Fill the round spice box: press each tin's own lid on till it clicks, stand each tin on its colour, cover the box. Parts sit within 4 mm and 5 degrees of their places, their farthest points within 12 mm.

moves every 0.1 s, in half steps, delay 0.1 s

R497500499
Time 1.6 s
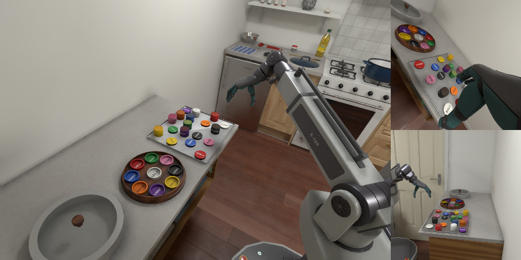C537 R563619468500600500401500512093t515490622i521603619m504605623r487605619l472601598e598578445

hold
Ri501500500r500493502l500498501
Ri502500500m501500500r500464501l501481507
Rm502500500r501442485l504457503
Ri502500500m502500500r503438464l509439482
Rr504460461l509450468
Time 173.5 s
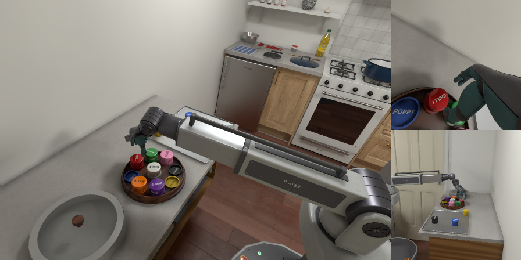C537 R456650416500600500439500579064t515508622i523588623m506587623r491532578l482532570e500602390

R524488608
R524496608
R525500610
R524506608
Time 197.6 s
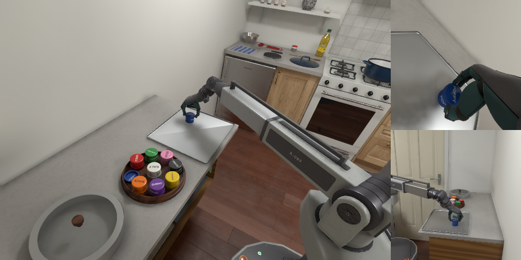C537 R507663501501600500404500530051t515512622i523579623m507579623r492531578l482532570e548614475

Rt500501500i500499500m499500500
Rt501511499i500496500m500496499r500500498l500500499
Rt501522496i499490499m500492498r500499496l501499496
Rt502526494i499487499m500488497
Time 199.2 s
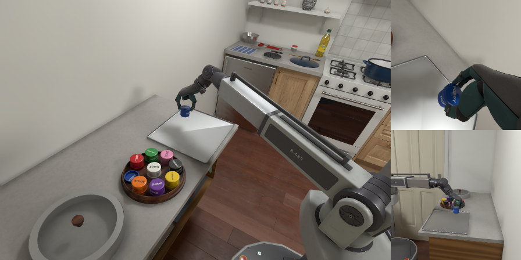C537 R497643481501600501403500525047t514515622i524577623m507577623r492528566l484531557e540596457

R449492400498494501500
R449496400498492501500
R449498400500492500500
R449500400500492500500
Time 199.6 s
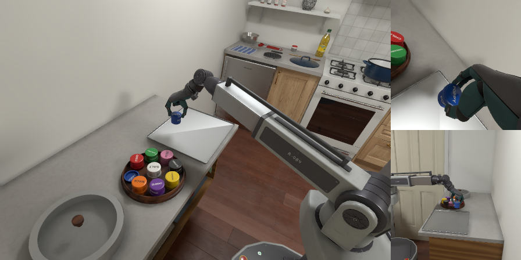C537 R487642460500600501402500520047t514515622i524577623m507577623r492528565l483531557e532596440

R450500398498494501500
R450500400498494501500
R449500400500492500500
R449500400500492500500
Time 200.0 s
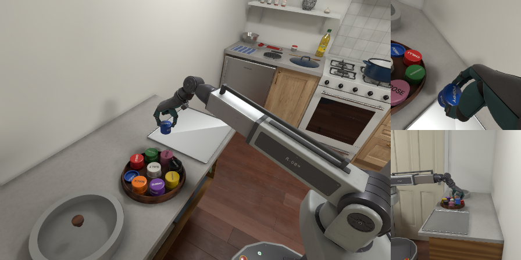C537 R477642439500600501401500516047t514515622i524577623m507577623r492528565l483531557e524596423

R449500400498494501500
R450500400498494501500
R449500400500492500500
R449500400500492500500
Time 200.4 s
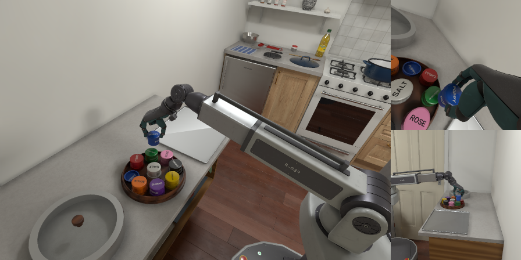C537 R466642418500600501401500511047t514515622i524577623m507577623r492528565l483531557e516596406

R449500400498494501500t503525493r500501498
R452504403498494501500
R453514405498494501500
R460530419500494500500
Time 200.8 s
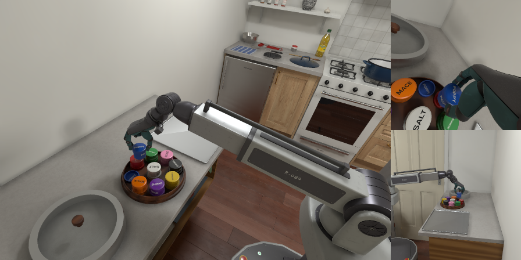C537 R456643397500600501400500506047t515515622i524577623m507577623r492528564l483531557e507597390

R471548443500496500500
R483552468
R491542486498498501500
R496526497
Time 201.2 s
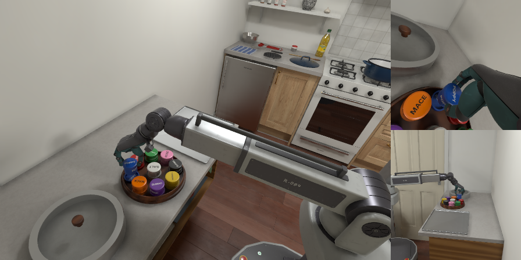C537 R452653389500600501400500504047t516515622i524577623m507577623r492528564l483531557e503605383

R498512501
R501504502
hold
hold
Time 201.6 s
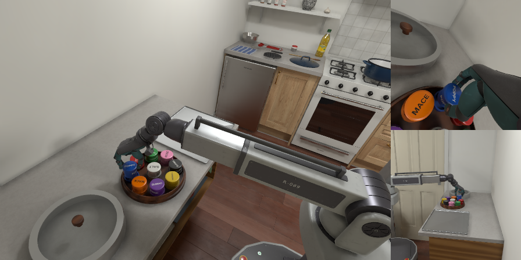C537 R452654389500600501400500504047t516515622i524577623m507577623r492528564l483531557e504607383

R498500501
hold
R500504500
R501512502
R501518502
R501522502
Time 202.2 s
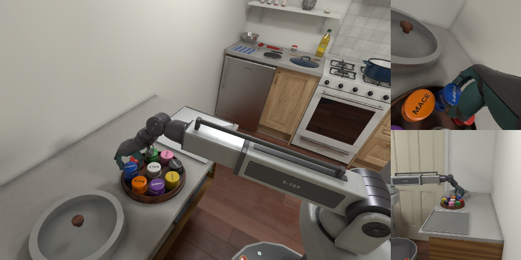C537 R452657389500600501400500504047t516515622i524577623m507577623r492528564l483531557e504608383

R500524500
R498522501
R498516501
hold
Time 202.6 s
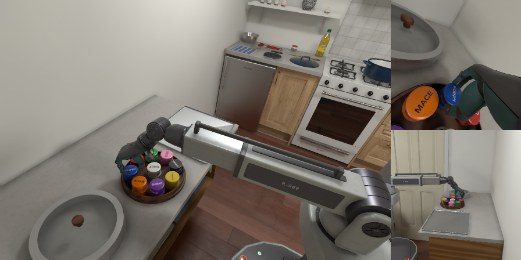C537 R452661389500600501400500504047t516515622i524577623m507577623r492528564l483531557e504612383

hold
Rt501518496i499489499m499490497
Rt500506499i499496500m500496499r500500499
Rt500499500i500501500m500501500r500500501l501500500
Rr499500500l499500500
Rt500499500r500500499l499500500
Rt500499500i500501500m500501500r500500499l500500501
Rt500497500i500503500m500503500l501500500
Rt500494500i500507500m500508500r500500503l500500502
Rm500507500r500499505l500500508
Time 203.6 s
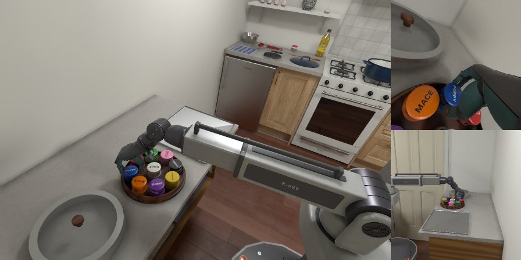C537 R452661389500600501400500504054t515512622i524581623m507581623r493528565l483531556e504612383

Rt500498500m500504500r499502509l500500506
Ri499501500r499501506l500501509
Rr499501504l500501505
Rr500501503l499501505
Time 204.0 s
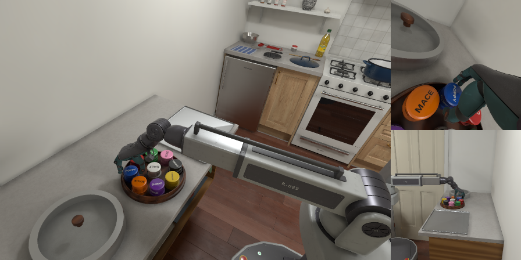C537 R452661389500600501400500504063t515508622i524586623m507586623r492529573l483531565e504612383

Rr500501503
hold
Rr500501502l500501502
Rl501501503
R501502502
hold
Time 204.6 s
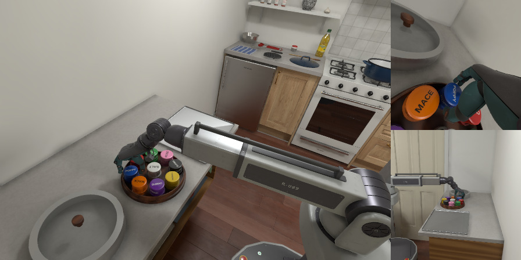C537 R452661389500600501400500504063t515509622i523586623m507586623r492531578l482532570e504612383

Rl500500501
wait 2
R497482499t500504500i500497500m500496500
R496462495t500505500i500496500m500495500
R490448478i500496500m500495500
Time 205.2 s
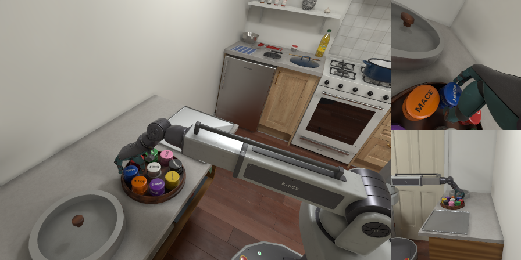C537 R452659389500600501400500504059t515510622i523585623m507585623r492531578l482532570e504609383

R480444458i500496500m500495500
R468452433t500502500i500496500
R461464417
R456478406t500502500i500498500
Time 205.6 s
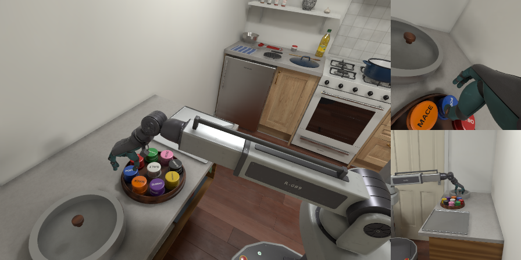C537 R447649379500600501400500504050t515514622i523580623m506579623r492531578l482532570e498601373

R454486402t500500499m500498500
R454494402t500508499i500496500m500494499r500500498l501500499
R454500402t499501500i500499500m500500499r499500500l500500501
R454504402t500503500i500498500m500499499r500500499l501500500
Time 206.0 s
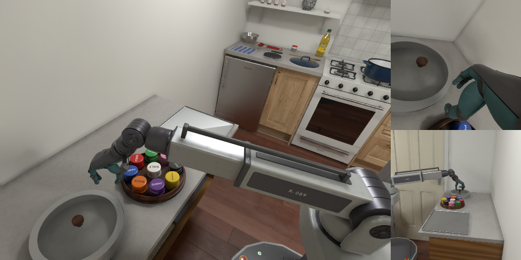C537 R438646358500600501400500504043t516518622i523577623m506575623r492531578l482532570e490599355

R455504404t500498500i500501500m500503500r499500500l500500501
R459506413t500499500
R466508428
R477508451
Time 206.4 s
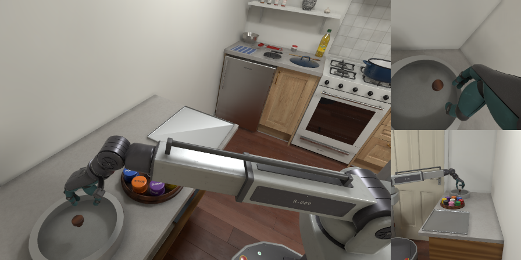C537 R429647339500600501400500504045t515518622i523577623m506578622r491531578l482532570e481600340

R487508473
R493508490
R496506497
hold
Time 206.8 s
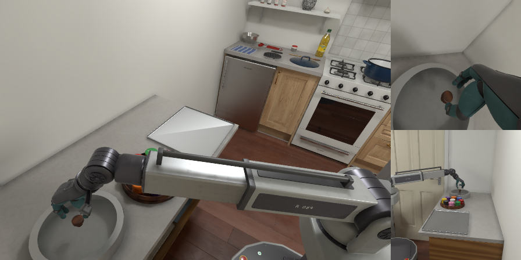C537 R427649333500600501400500504045t515517622i523577623m506578623r491531578l481532570e480602336

R501502502
hold
hold
hold
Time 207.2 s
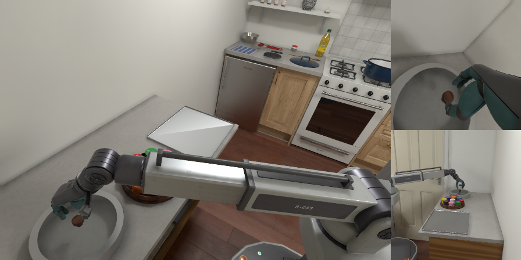C537 R427649333500600501400500504045t515517622i523577623m506578623r491531578l481532570e480602336

hold
R501518502
R501536502
R501540502
R499528503
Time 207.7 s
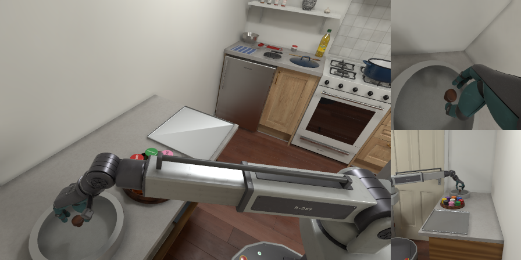C537 R427655333500600501400500504045t515517622i523577623m506578623r491531578l481532570e480607336

R499516503
hold
hold
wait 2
Rt500502500i500498500m500499500
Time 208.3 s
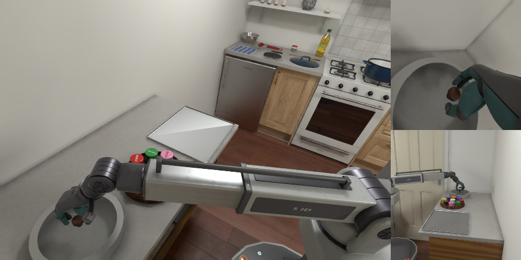C537 R427657333500600501400500504045t515518622i523577623m506578623r491531578l481532570e480608337

Rt500505500i500495500m500496500
Ri500494500
Rt500504500i500494500m500496500
Rt500504500i500494500m500496500
Ri500494500m500496500
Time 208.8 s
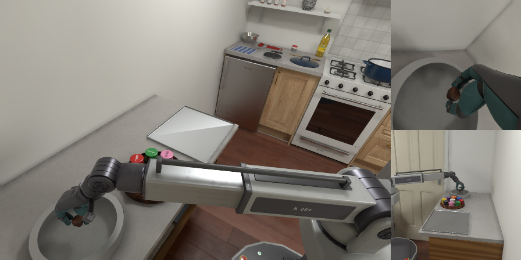C537 R427657333500600501400500504034t515523622i523570623m506573623r491531578l481532570e480608337

Rt500504500i500494500m500496500
Rt500499500i500494499m500496500
Ri500498500m500496501
Rm500496501
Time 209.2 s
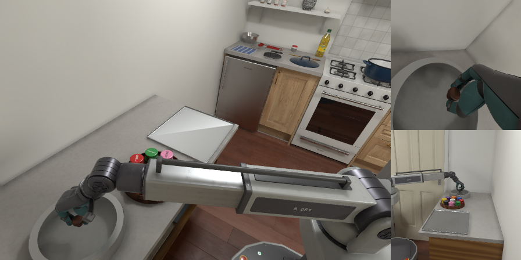C537 R427657333500600501400500504029t515522622i524566623m506568623r491531578l481532570e480608337

Rm500495500
Rm500494500
Rt500502499i500496499m500498499
Rt500509498i500493499m500496498r501500498l501500499
Rt501516496i499491498m499494497r501499496l502499496
Rt501516496m499493497
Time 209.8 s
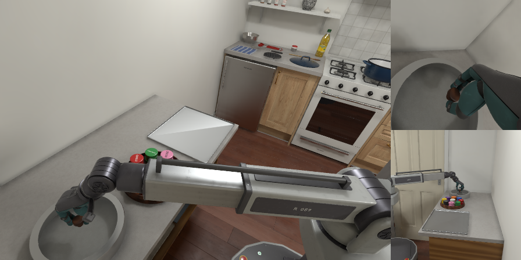C537 R427657333500600501400500504026t515523622i524564623m506564623r491531578l482532570e480608337

Rt501513497i499493499m500494498r500499496l502500496
Rr500499496l502500496
Rr500499496
Rr500499496l501499496
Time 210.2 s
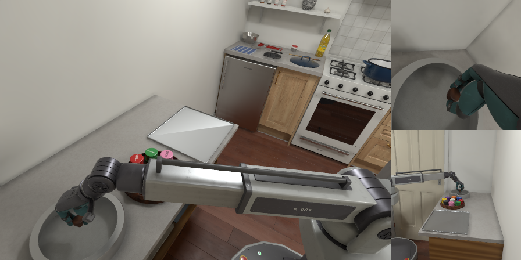C537 R427657333500600501400500504025t515524622i524564623m507564623r492530573l483531564e480608337

Rr500499496l500499496
R501498502
R501486502r500499496l500500497
R501472502r500499496
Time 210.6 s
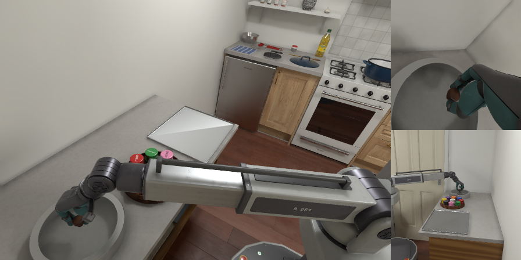C537 R427656333500600501400500504025t515523622i524563623m507564623r492529569l483530560e480608337

R503452505t501514497r500499496l501501498
R508436512t502516496i498493498m499494497r500500496
R520430528t502517495i498492498m499493497l500501499
R532436545t502518495i498491498m499492497
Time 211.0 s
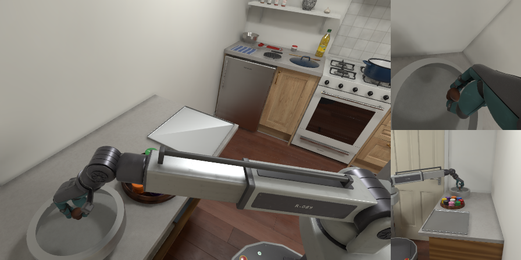C537 R429645336500600501400500504025t515524622i524564623m506564623r492528565l484531557e482598339

R542454560t502517495
R549470567r500501498
R552486573
R555494574
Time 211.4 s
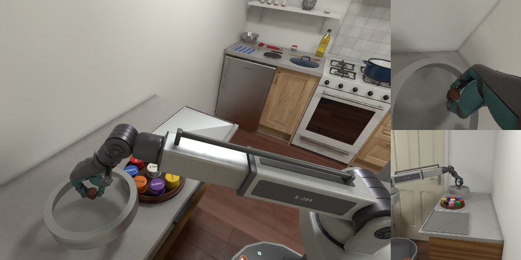C537 R438638349500600500400499504025t515524622i524564623m506564623r492529564l483531556e491593350

R555496574
R555496574
R553498575
R552498573
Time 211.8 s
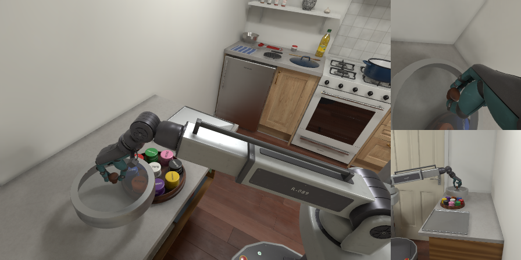C537 R450638364500600500400499504025t515524622i524564623m506564623r492529564l483531556e502593362

R552498573
R554498572
R555500574
R552498573
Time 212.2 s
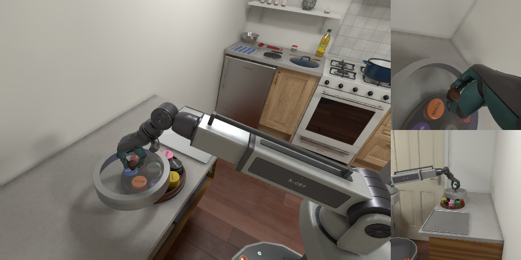C537 R461638379500600500400500504025t515524622i524564623m506564623r492529564l483531556e513593375

R551498571
R549500566
R539508555
R528518540
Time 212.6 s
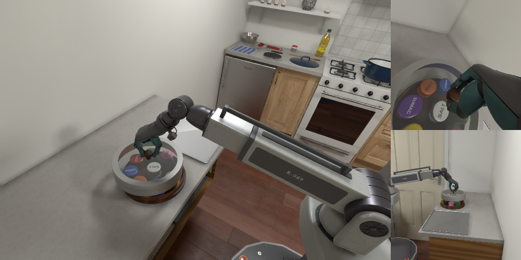C537 R471639393500600500400500504025t515524622i524564623m506564623r492529564l483531556e522594386

R515524522
R506526508
R501520502
R499514503
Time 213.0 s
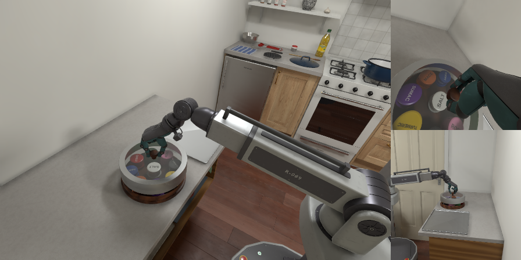C537 R473644395500600500400500504025t515524622i524564623m506564623r492529564l483531556e524598388

R498508501
hold
hold
hold
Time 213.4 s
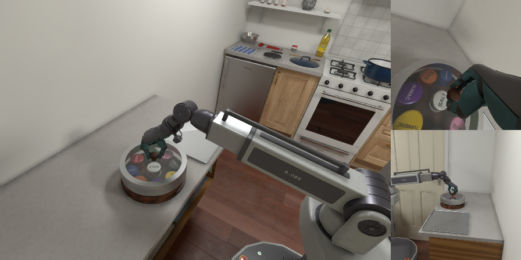C537 R473645396500600501400500504025t515524622i524564623m506564623r492529564l483531556e524599388

R497508499
R497516499
R497520499
R497520499
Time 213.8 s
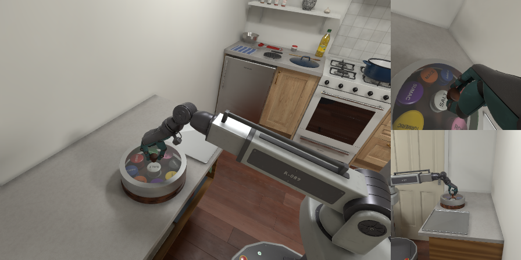C537 R473648395500600501400500504025t515524622i524564623m506564623r492529564l483531556e523601387

R498520501
R500520500
R500518500
R500516500
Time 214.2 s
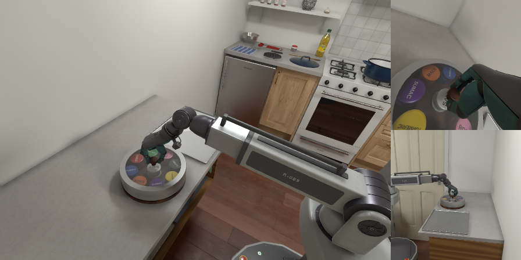C537 R473653395500600501400500504025t515524622i524564623m506564623r492529564l483531556e524605387

Rt501517495i498489498m501493498
R498502501
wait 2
R500504500t500513496i499493498m500495498
Rt500505499i500498499m500498499
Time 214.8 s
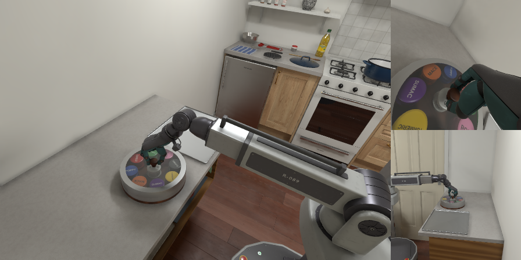C537 R473653395500600501400500504025t515523622i524563623m507564623r492529564l483531556e523606387

Rt500499500i500501500m500501500r500500499
Rr500500501
Ri500501500m500501500r499500500
Rt500499500i500501500m500501500r500500499
Rt500497500i500504500m500503500r500500499
Rt500494500i500508500m500508500r500500503l500499504
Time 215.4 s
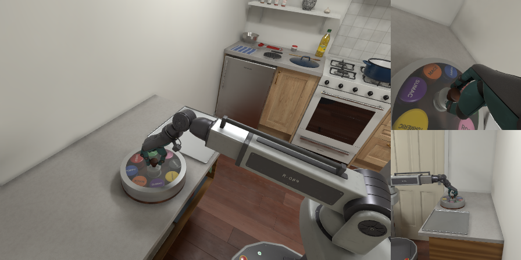C537 R473654395500600501400500504029t515521622i524565623m507566623r492529564l483531557e524606387

Rt500492500i500511500m500512500r499501506l500500504
Rt500495500i500510500l500500507
Rt500499500l500500507
Rt500502500r500500506l500501508
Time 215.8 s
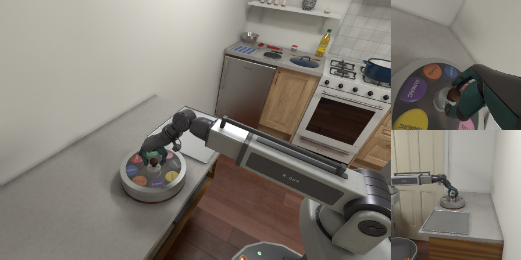C537 R473654395500600501400500504048t515514622i524577623m507577623r492530570l482531562e524606387

Rt500503500r500500505
Rr500500505l500502506
Rr500501503l500501502
Rl500501502
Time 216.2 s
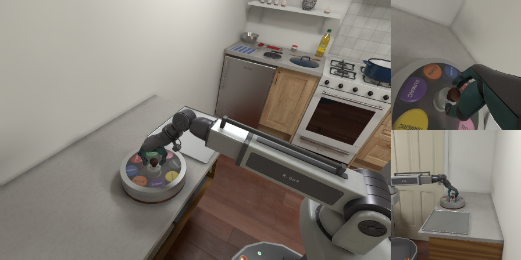C537 R473654395500600501400500504046t515517622i524578624m507578623r492531578l482532569e524606387

Rl500500502
R498498501
R498480501
R500456500
R514430496
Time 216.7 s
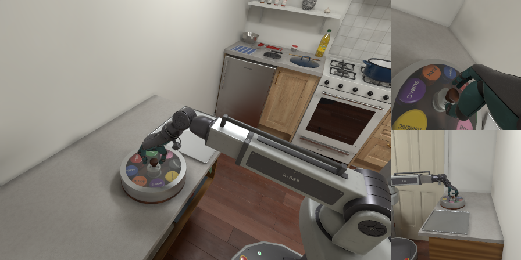C537 R473650395500600501400500504046t515517622i524578624m507578623r492531578l482532571e524603387

R530414488
R551418481
R560436478
R551458482
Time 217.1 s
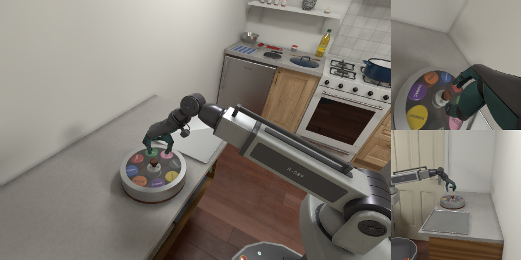C537 R482633392500600501400500504046t515517622i524578624m507578623r492531578l482532571e532590384

R534476488
R515490495
R504498498
hold
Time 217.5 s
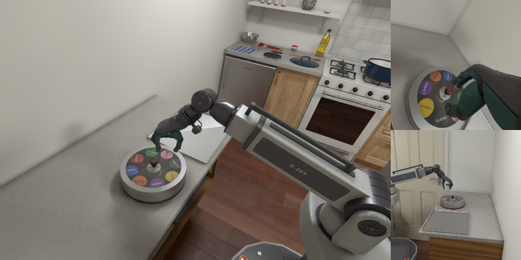C537 R487630390500600501400500504046t515517622i524578624m507578623r492531578l482532571e537587382

hold
hold
hold
hold
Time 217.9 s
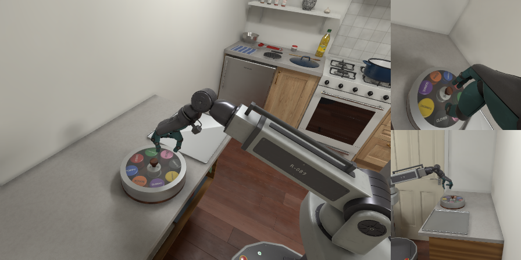C537 R487630390500600501400500504046t515517622i524578624m507578623r492531578l482532571e537587382

hold
hold
hold
hold
